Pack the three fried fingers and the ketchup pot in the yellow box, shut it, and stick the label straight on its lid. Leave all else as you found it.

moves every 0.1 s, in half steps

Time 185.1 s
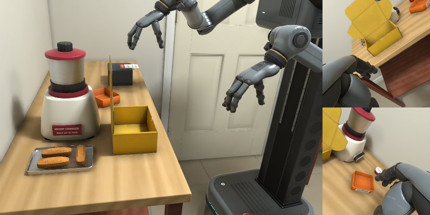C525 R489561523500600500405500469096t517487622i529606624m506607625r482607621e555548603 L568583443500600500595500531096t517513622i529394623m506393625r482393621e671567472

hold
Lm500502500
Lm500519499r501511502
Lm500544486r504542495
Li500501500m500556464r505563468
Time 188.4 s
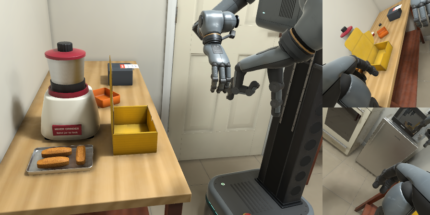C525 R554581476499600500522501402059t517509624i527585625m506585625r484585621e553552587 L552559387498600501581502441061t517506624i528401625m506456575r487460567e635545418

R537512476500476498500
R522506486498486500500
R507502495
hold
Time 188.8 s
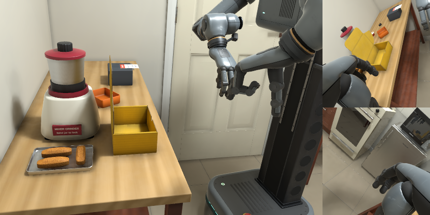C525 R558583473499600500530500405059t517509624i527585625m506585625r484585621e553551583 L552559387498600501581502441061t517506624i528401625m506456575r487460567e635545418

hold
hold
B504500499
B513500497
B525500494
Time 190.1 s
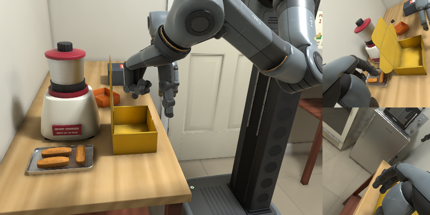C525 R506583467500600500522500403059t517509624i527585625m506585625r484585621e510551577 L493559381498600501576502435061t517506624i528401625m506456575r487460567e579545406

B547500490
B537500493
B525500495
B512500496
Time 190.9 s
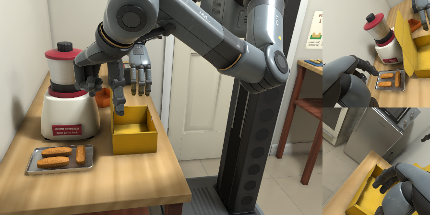C525 R489582465500600500520500402059t517509624i527585625m506585625r484585621e495551575 L474558381498600501574502433061t517506624i528401625m506456575r487460567e560545403

R496502500
hold
hold
R484510500
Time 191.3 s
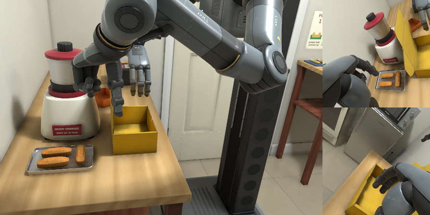C525 R489583465500600500520500402059t517509624i527585625m506585625r484585621e495551575 L473559380498600501574502433061t517506624i528401625m506456575r487460567e559545403

R464524500
R458542499
R466554500
R481562504
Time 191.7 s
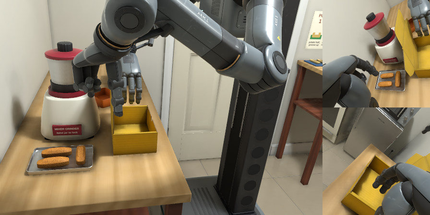C525 R481591465500600500520500402059t517509624i527585625m506585625r484585621e495551575 L473559380498600501574502433061t517506624i528401625m506456575r487460567e560545403

R493560505
R499550510
R498540516
R496522522
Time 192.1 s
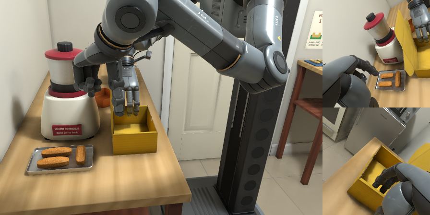C525 R480602467500600500520500402059t517509624i527585625m506585625r484585621e497554576 L473559380498600501574502433061t517506624i528401625m506456575r487460567e560545403

R497508530
R497500542
R500498552
R500498554
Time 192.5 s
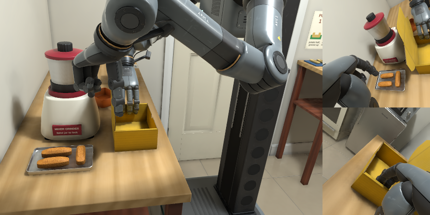C525 R479603476500600500520500402059t517509624i527585625m506585625r484585621e499553584 L473559380498600501574502433061t517506624i528401625m506456575r487460567e560545403

R498500556
R498500554
R500500554
R500500556
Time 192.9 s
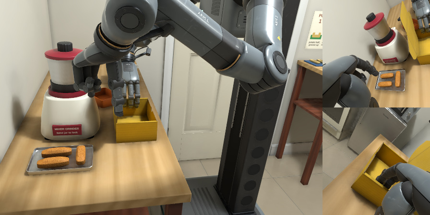C525 R479603488500600500520500402059t517509624i527585625m506585625r484585621e502551595 L473559380498600501574502433061t517506624i528401625m506456575r487460567e559545403

R500500556
R498500554
R498500552
R499500548
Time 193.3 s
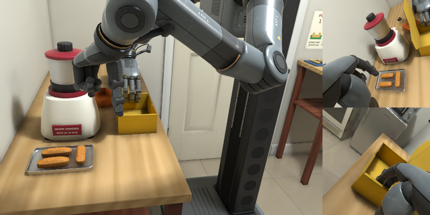C525 R479603499500600500520500402059t517509624i527585625m506585625r484585621e505548605 L473559381498600501574502433061t517506624i528401625m506456575r487460567e559545403

R500500538 L498502502
R503492512 L488514515500508500500
R505480489 L476532532500516500500
R508460485 L463550548500524500500
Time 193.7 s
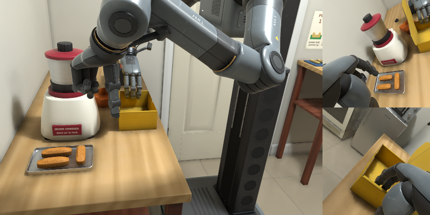C525 R479601503500600500520500402059t517509624i527585625m506585625r484585621e506546608 L471562384498600502570502429061t517506624i528401625m506456575r487460567e558546403

R509444495 L451562559500528500500
R507440507500500498500 L448566567500532500500
R508448519498504496500 L448566571500532500500
R507468547497510494500 L448566571500532500500
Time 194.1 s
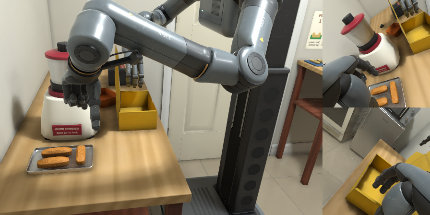C525 R481589504501600499519499402059t517509624i527585625m506585625r484585621e505542611 L460576398499600502552502415061t517506624i528401625m506456575r487460567e549547408

R504490573495516489500 L451564565500530502500
R498504592494522485500 L462550552500524502500
R489510599492526485500 L474532535500516502500
R474510592491530487500 L486516519500508502500
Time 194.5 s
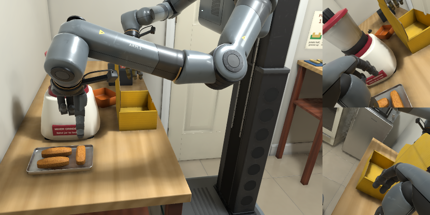C525 R481588522509599493503493400059t517509624i527585625m506585625r484585621e517533626 L451587409499600502535502406061t517506624i528401625m506456575r487460567e539547412

R460508574493532489500
R439508544495534491500
R420506513498532496500
R409502484504532500500
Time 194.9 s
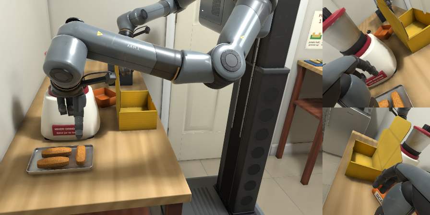C525 R468590532513598486478489403060t517509624i527585625m506585625r484585621e521529630 L451588410499600502534502406061t517506624i528401625m506456575r487460567e539547413

R408500462508532505500
R412498442509532509500e454556443
R419496431513530509500
R428494426515526510500
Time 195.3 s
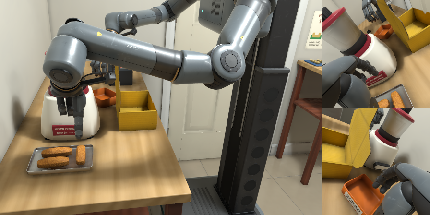C525 R449590522507599490456494410060t517509624i527585625m506585625r484585621e511539619 L451588410499600502535502406061t517506624i528401625m506456575r487460567e539548413

R434492422515524510500
R451494434513518509500
R469494454509512507500
R485496476506506505500
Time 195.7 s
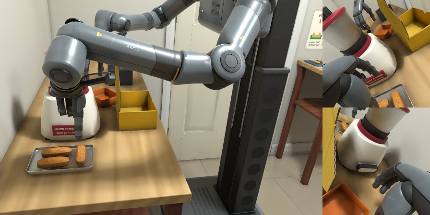C525 R438588509501600499444500417060t517509624i527585625m506585625r484585621e501545604 L451588410499600502535502406061t517506624i528401625m506456575r487460567e539548413

hold
hold
hold
L500520498
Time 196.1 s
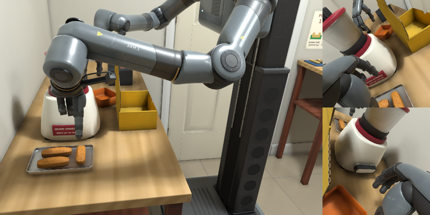C525 R437588508500600500444500417060t517509624i527585625m506585625r484585621e501545603 L451588410499600502535502406061t517506624i528401625m506456575r487460567e539548413

L500542496502500498500
L502560498
L500564498
L502560498
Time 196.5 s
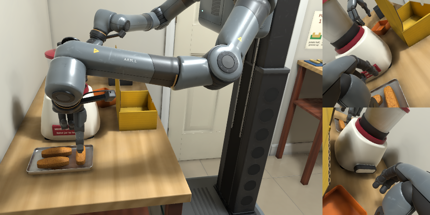C525 R437588508500600500444500417060t517509624i527585625m506585625r484585621e501545603 L451600410500600503535503406061t517506624i528401625m506456575r487460567e538549415

L500548498
L500538500
L500528500
L502516500
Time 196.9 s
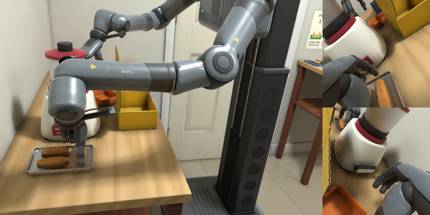C525 R437588508500600500444500417060t517509624i527585625m506585625r484585621e501545603 L451608409500600503534503406061t517506624i528401625m506456575r487460567e536549416

hold
hold
hold
L500500500t500495500i500507500
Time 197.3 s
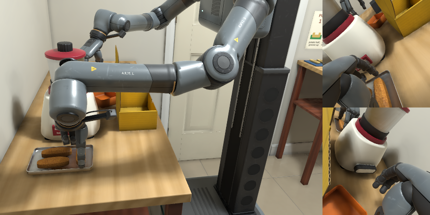C525 R437588508500600500444500417060t517509624i527585625m506585625r484585621e501545603 L451609409500600503535503406061t517506624i528401625m506456575r487460567e536549417

L500502500t500489500i499512500
Lt500489499i499513500
Lt500491499i500506500
Lt500494500i500507500
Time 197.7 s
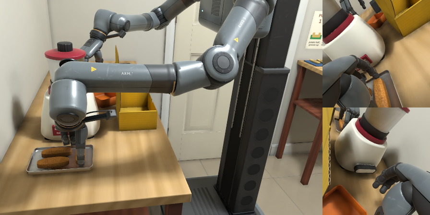C525 R437588508500600500444500417060t517509624i527585625m506585625r484585621e501545603 L451609409500600503535503406048t517498623i527411625m506456575r487460567e536549417

Lt500496501i500505501m500500499r500500499
Lt500494501i499508501m500500497r500500497
hold
Lm500500497r500500497
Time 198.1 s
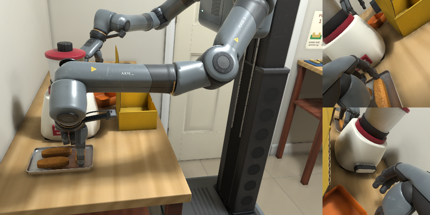C525 R437588508500600500444500417060t517509624i527585625m506585625r484585621e501545603 L451609409500600503535503406047t516498624i527412625m506456573r487460564e536549417

Lm500500497r500500497
Lm500500497r500500497
Lm500500497r500499498
L500498500r500499498
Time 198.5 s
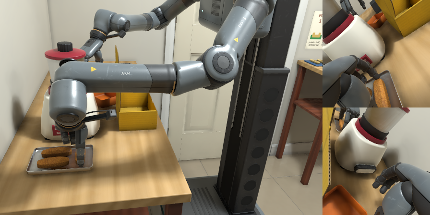C525 R437588508500600500444500417060t517509624i527585625m506585625r484585621e501545603 L451609409500600503535503406047t516498624i527412625m506456569r487459561e536549417

L500480500
L502460500
L510440501
L524430505
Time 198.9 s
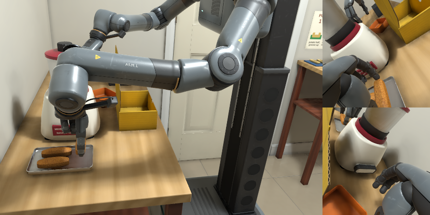C525 R437588508500600500444500417060t517509624i527585625m506585625r484585621e501545603 L452599410499600503535503406047t516498624i527413625m506456568r487459560e539550415

L547428511500502502500
L567430517
L576434520
L578436523502500502500
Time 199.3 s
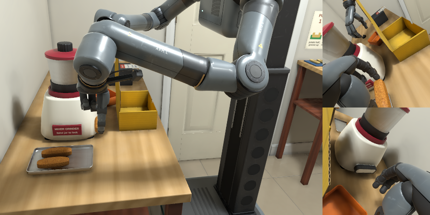C525 R437588508500600500444500417060t517509624i527585625m506585625r484585621e501545603 L466585413498600502534503406047t516497624i527413625m506456568r487459560e553553411

L580438525502502502500e580504487
L581442529500502502500e583492481
L583448533500502502500
L580456539502502502500e581492493
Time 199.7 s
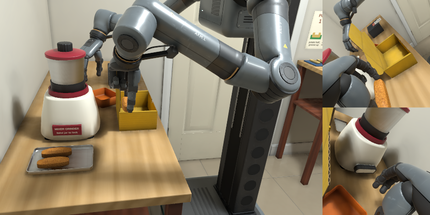C525 R437588508500600500444500417060t517509624i527585625m506585625r484585621e501545603 L484572420495600501533503406046t516497624i527413625m506456568r487459560e571553409

L568478544502502504500e577486492
L549502550500502504500
L528528559500500504500
L510544572500500504500t501494500
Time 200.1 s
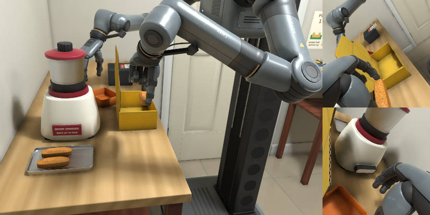C525 R437588508500600500444500417060t517509624i527585625m506585625r484585621e501545603 L493574431491600501533503406046t516497624i527413625m506456568r487459560e585552410

L499544584499502506500
L494536594497502506500e504530539
L493528600497500506500e498532538
L491520602497500506500e491524529
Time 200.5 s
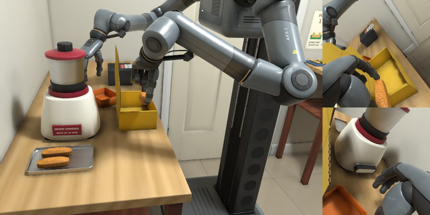C525 R437588508500600500444500417060t517509624i527585625m506585625r484585621e501545603 L491582452487599499532503405046t516497623i527413625m506456568r487459560e586558417

L489514599497500506500e483520522
L488510595497502506500e479518522
L492506576e480516518
L495502550500500502500
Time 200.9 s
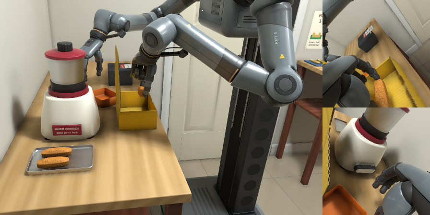C525 R437588508500600500444500417060t517509624i527585625m506585625r484585621e501545603 L489584470484599497531502405046t516497623i527413625m506456568r487459560e582562422

L497502526
hold
hold
hold
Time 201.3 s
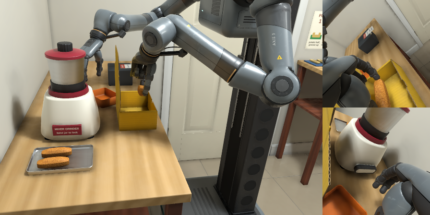C525 R437588508500600500444500417060t517509624i527585625m506585625r484585621e501545603 L489584472484599497531502405045t516496623i527413625m506456568r487459560e581563423

L490514499499500510500
L478532498496498518500
L470548495496498522500
L466560494495498524500
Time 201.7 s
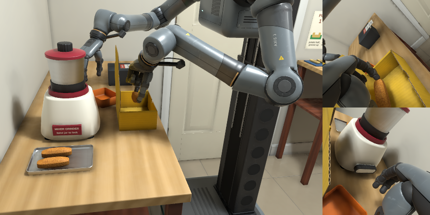C525 R437588508500600500444500417060t517509624i527585625m506585625r484585621e501545603 L483592471472596495532504405045t516496623i527413625m506456568r487459560e583563424

L474564495496498518500
L482560496
L488554499
L492548499500498502500e502508514
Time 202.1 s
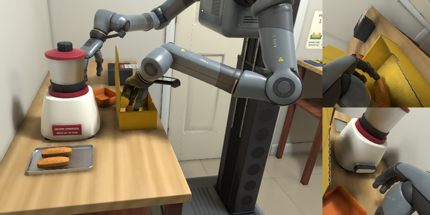C525 R437588508500600500444500417060t517509624i527585625m506585625r484585621e501545603 L479604470466594493532504405045t516496623i527413625m506456568r487459560e585564426

L496538500e504506515
L498528498e501502508
L500514500
L500504500
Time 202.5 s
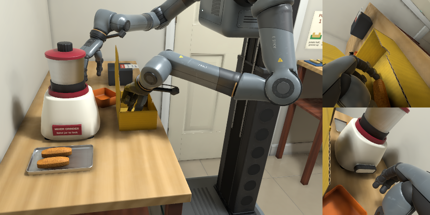C525 R437588508500600500444500417060t517509624i527585625m506585625r484585621e501545603 L479609470466594493533505406046t516497623i527413625m506456568r487459560e585565428

hold
hold
Lt501496501i500504500r500500501
Lt500500501i500499500m500500503r500501503
